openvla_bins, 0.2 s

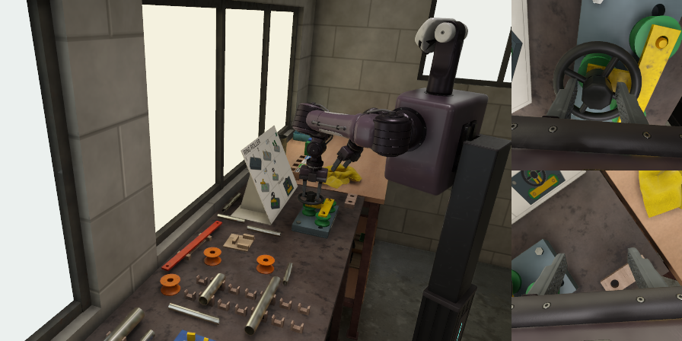R 382 -17 1811, -34 67 65, 76 -20 61, 76. L 232 102 1676, -6 93 37, 97 14 -21, 48. Base. Camera 822, 4 -93 -37

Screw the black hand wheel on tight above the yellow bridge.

128 128 128 128 128 128 176 128 128 128 129 128 128 18 128 128 128
